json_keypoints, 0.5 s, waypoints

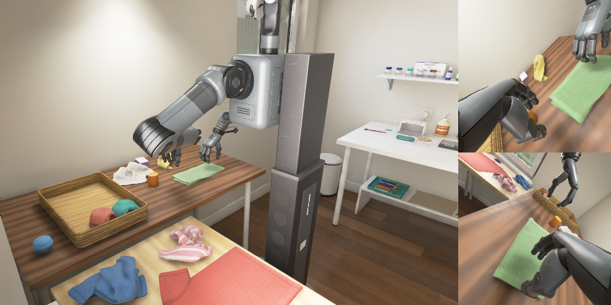R 436 -97 798, -1 1 -100, 4 100 1, 58, tips 17 10 123, 27 84 125, 6 84 125, -16 84 121. L 406 177 876, 1 0 -100, -96 26 -1, 44, tips 17 -17 124, 26 -77 125, 6 -77 125, -15 -77 121. Base. Camera -560 910 1378, 61 -70 -36, -75 -66 2
{"right": {"points": [436.5, -97.3, 918.4, 434.1, -135.4, 798.2, 437.4, -57.8, 798.6], "thumb": [17.0, 9.6, 123.5], "index": [26.9, 83.7, 124.6], "middle": [5.6, 83.8, 124.6], "ring": [-15.9, 84.0, 120.9]}, "left": {"points": [405.4, 176.4, 996.0, 375.7, 185.0, 875.8, 437.2, 168.3, 876.3], "thumb": [17.0, -16.8, 123.6], "index": [26.3, -77.2, 124.7], "middle": [5.6, -76.8, 124.7], "ring": [-15.3, -77.5, 120.8]}, "base": [0.0, 0.0, 0.000]}

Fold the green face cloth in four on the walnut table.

{"right": {"points": [432.6, -87.5, 893.4, 434.0, -126.6, 773.5, 429.0, -49.2, 773.3], "thumb": [16.8, 10.1, 123.4], "index": [26.8, 84.0, 124.5], "middle": [5.6, 83.1, 124.7], "ring": [-15.8, 84.3, 120.9]}, "left": {"points": [403.7, 182.0, 998.3, 373.2, 189.2, 878.0, 436.1, 175.3, 878.5], "thumb": [17.0, -16.0, 123.7], "index": [25.8, -77.3, 124.7], "middle": [5.6, -76.9, 124.9], "ring": [-14.9, -77.6, 120.8]}}
